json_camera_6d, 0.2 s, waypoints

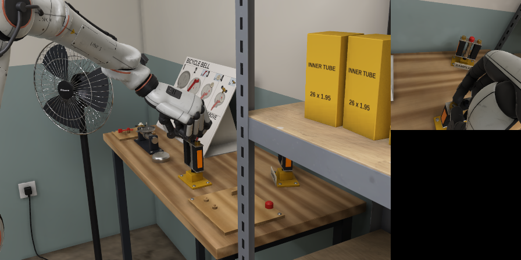R -18 24 1223, 11 79 60, 98 1 -20, 0, tips 21 51 154, 26 79 157, 9 63 91, -15 60 81, -31 59 74. Camera 506, -4 -95 -30
{"arm": {"position": [-0.018, 0.024, 1.223], "rotation": [0.165, -0.613, 0.772, 0.980, 0.012, -0.201], "gripper": 0.000, "thumb": [0.021, 0.051, 0.154], "index": [0.026, 0.079, 0.157], "middle": [0.009, 0.063, 0.091], "ring": [-0.015, 0.060, 0.081], "little": [-0.031, 0.059, 0.074]}}

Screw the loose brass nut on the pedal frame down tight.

{"arm": {"position": [-0.018, 0.025, 1.225], "rotation": [0.178, -0.611, 0.771, 0.977, 0.017, -0.212], "gripper": 0.000, "thumb": [0.030, 0.071, 0.144], "index": [0.030, 0.060, 0.145], "middle": [0.009, 0.063, 0.091], "ring": [-0.014, 0.061, 0.080], "little": [-0.031, 0.059, 0.073]}}
